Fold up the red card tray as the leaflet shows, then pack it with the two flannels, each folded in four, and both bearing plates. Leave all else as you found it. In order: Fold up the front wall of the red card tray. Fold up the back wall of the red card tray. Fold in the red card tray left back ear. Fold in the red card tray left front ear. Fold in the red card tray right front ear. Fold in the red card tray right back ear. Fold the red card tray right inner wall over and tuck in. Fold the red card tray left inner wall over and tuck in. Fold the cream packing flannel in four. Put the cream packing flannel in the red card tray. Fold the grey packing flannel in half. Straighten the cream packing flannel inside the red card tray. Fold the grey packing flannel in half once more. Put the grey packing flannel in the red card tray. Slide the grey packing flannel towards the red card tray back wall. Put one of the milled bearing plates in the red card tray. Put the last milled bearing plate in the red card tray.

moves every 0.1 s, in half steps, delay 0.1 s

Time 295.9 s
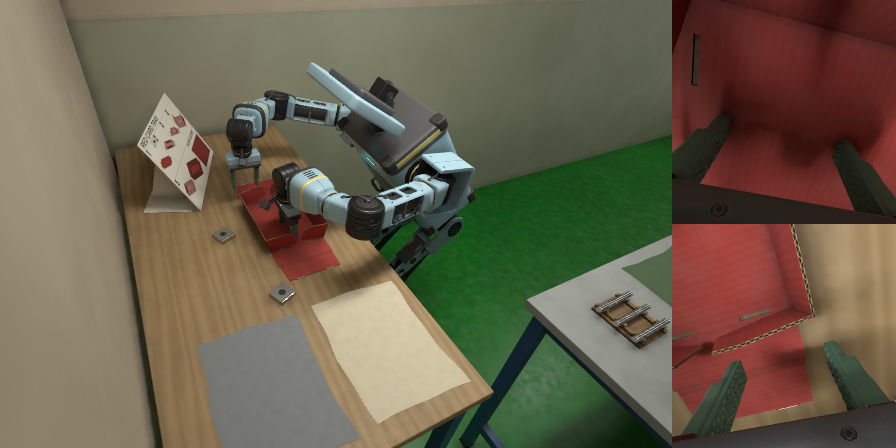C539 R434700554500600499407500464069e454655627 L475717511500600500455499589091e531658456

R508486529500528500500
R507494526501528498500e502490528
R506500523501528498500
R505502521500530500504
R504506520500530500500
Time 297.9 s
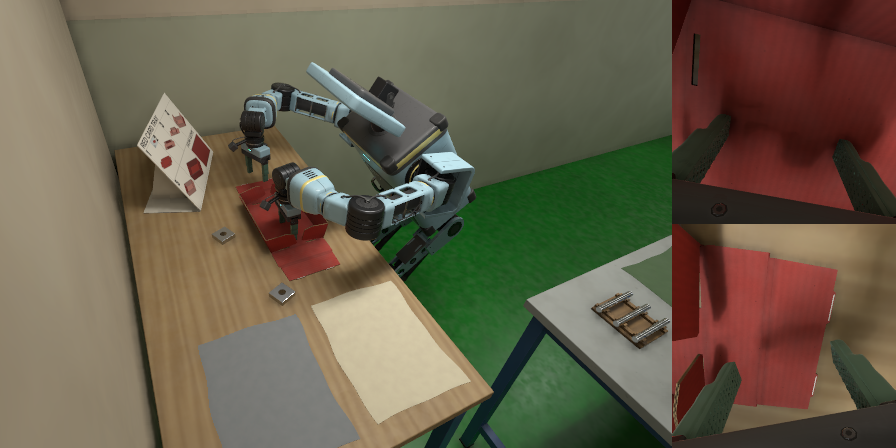C539 R441706574502600495431505572079e458658651 L475717511500600500455499589091e531658457

R502524505499526497500e503502508
R501526503501526498500
R500532500501524498500
R500538500501522498500
R498526499500514500500
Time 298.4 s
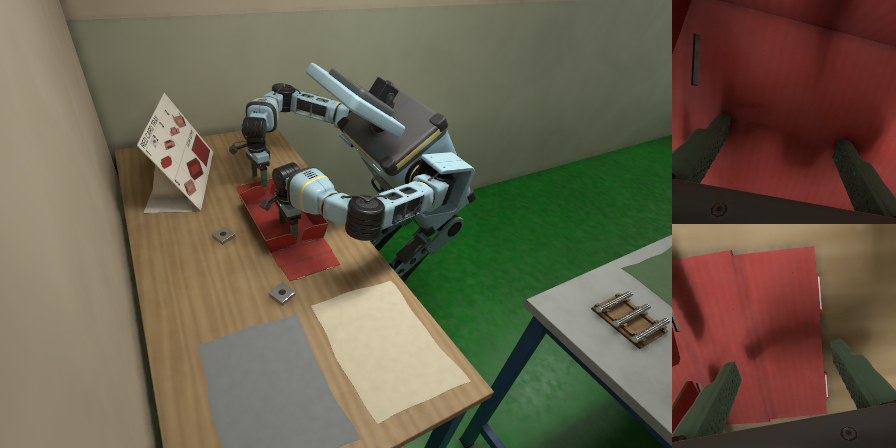C539 R442713576503600494451506587079e458660652 L475717511500600500455499589091e531658456

R498510499
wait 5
R498500499
hold
hold
hold
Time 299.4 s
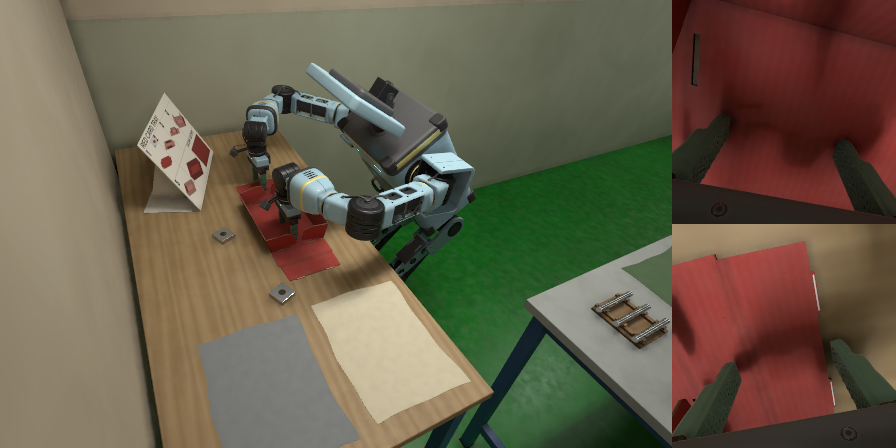C539 R442715576502600494455506589079e458661653 L475717511500600500455499589091e531658456

R497506496
R497510496
R500510496
R502508496
R502506496
R500504496
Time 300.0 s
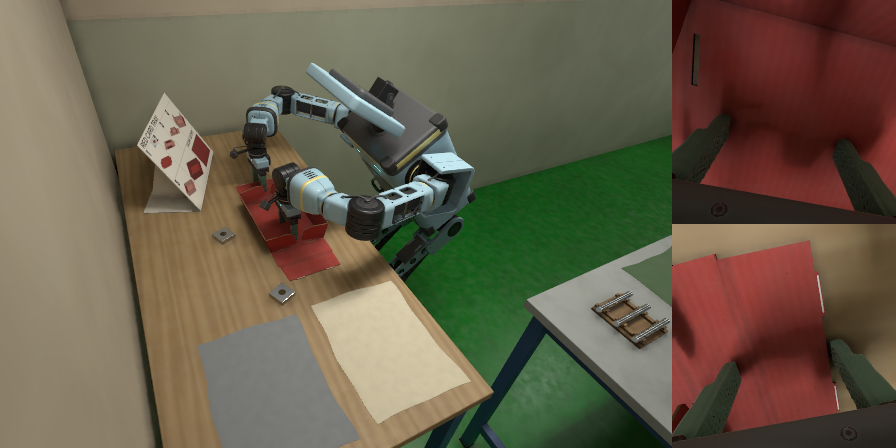C539 R442716575502600494455506589079e458661652 L475717511500600500455499589091e531658456

R500502496
R500502496
R500502496
R500502496
hold
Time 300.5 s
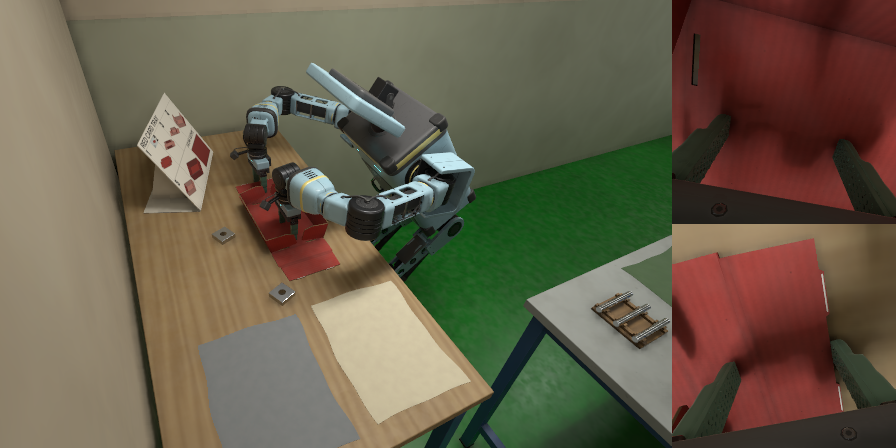C539 R442717574502600495455506589080e458661651 L475717511500600500455499589091e531658456

R500502496498500499500
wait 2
R501500494
hold
R501498494
R501496494
R501490494
R501486494
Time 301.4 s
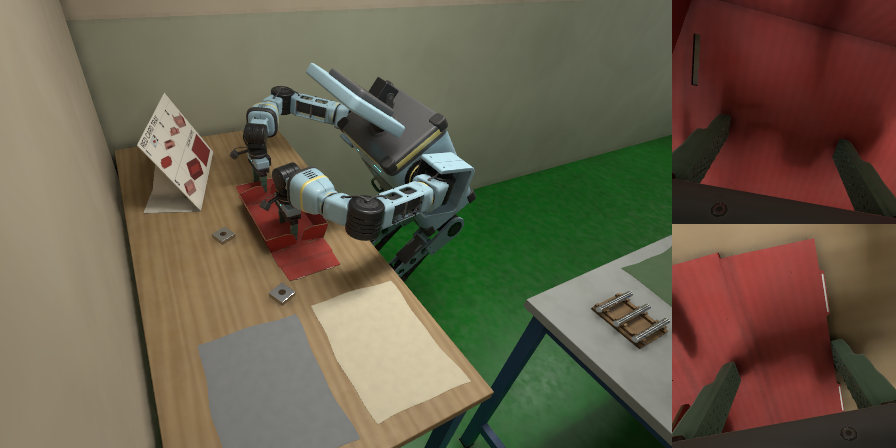C539 R442716574502600495455506589081e458661651 L475717511500600500455499589091e531658456

R502484492
R502482492
R503478490
R503478490
R504476488
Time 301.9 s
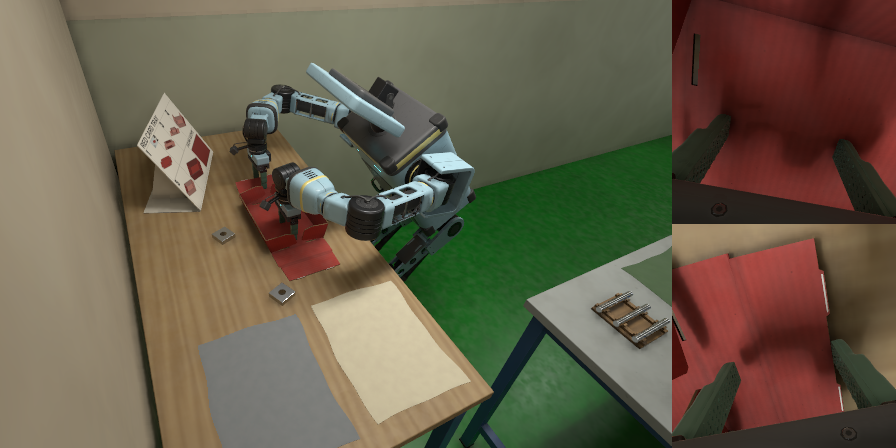C539 R443711574502600495455506589081e458660651 L475717511500600500455499589091e531658456

R504476487
R505476485e499484493
R506476483e499480488
R506476483
R505476485
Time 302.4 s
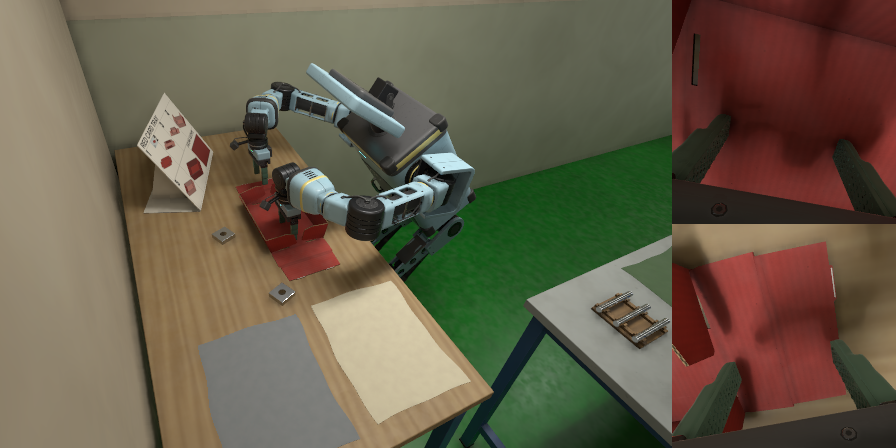C539 R444703570502600494455506589079e458655648 L475717511500600500455499589091e531658456

R507480486500500500500
R505482485
R504486488
R503490490
hold
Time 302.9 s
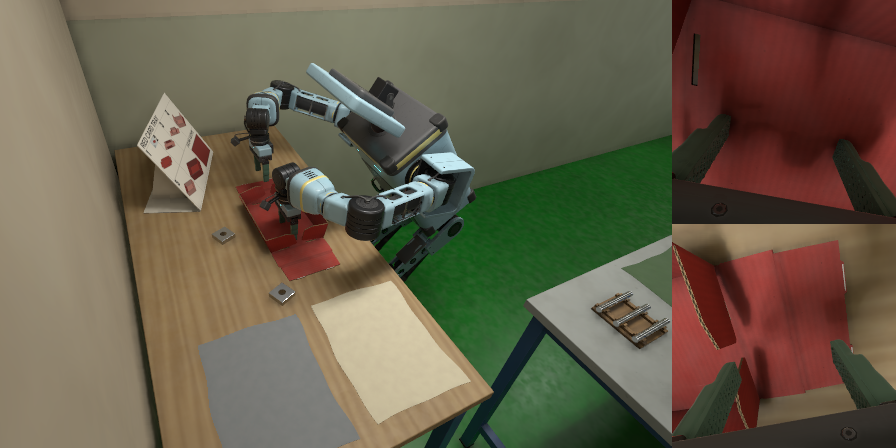C539 R446699567502600494455506589079e457653645 L475717511500600500455499589091e531658456

hold
hold
hold
R495508506
R490514515
R487520522501500498500
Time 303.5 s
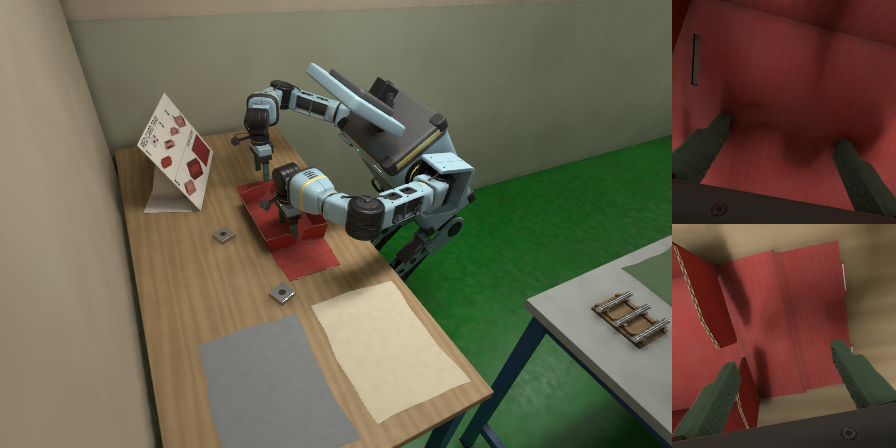C539 R446700568502600494455506589079e457653645 L475717511500600500455499589091e531658457

R484524523
R485528522
R488532519
R490536515
R490538511
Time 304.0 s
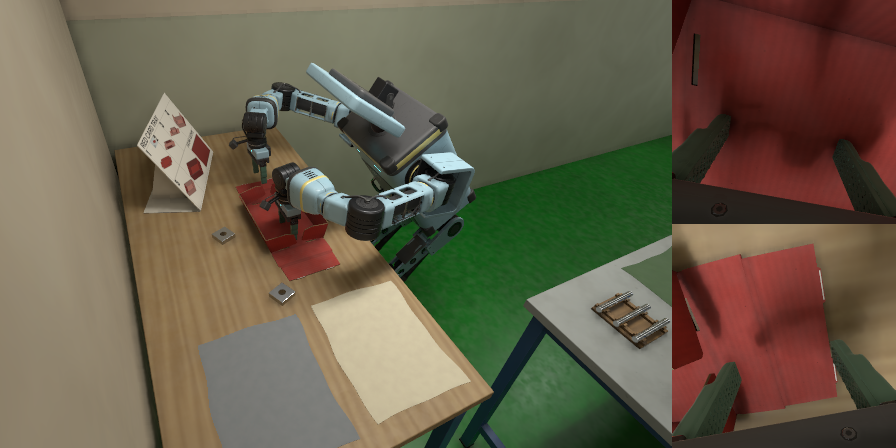C539 R443707574503600494455506589079e458657651 L475717511500600500455499589091e531658456

R495538506
R496536503e500508500
R498532499
R499524497
R501516498
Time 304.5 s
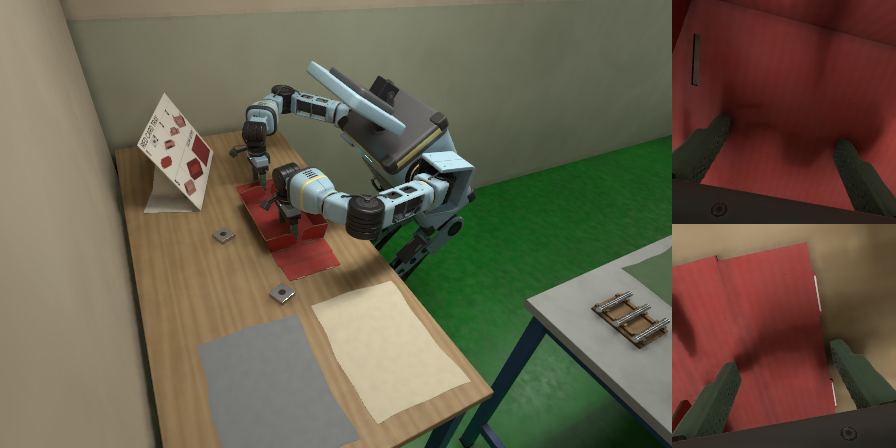C539 R442716575503600494455506589079e458660652 L475717511499600500455499589091e531657457

R500504496
R501502494
hold
R500500496
R500500496
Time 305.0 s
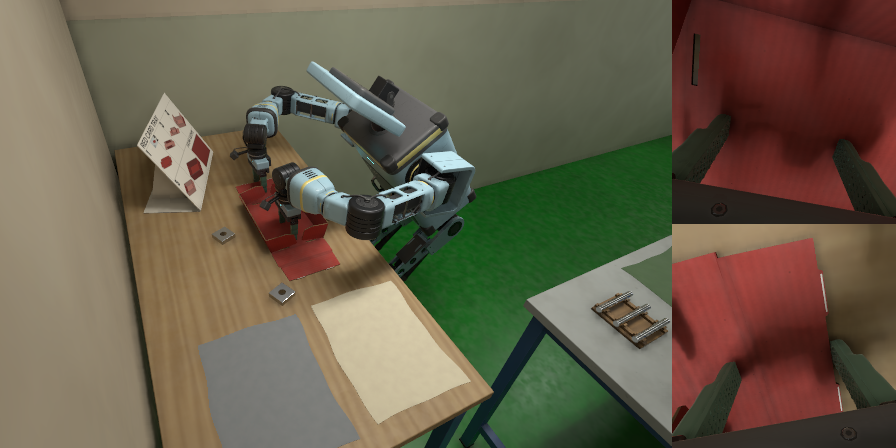C539 R442717575502600494455506589080e458661652 L475717511500600500455499589091e531658457

hold
R500502496
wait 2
R500498496
R500494496
R500490496
R501488494
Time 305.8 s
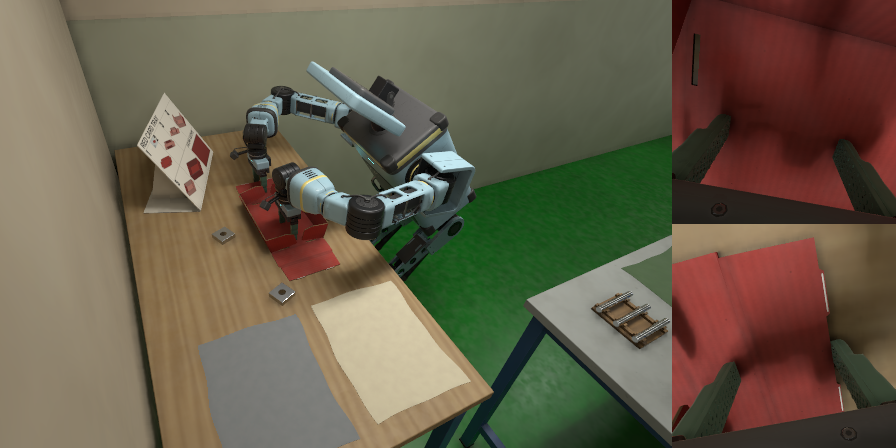C539 R443716574502600495455506589080e458661651 L475717511500600500455499589091e531658457

R501484494
R502484492
R501490494
hold
hold
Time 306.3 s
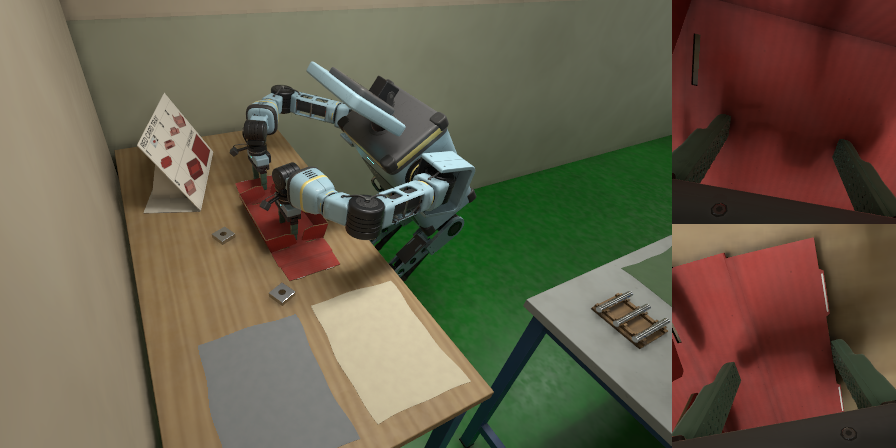C539 R443713574502600495455505589080e458660651 L475717511500600500455499589091e531658457

hold
R502498492
R503496490
R504492488
R504490487
R505488485
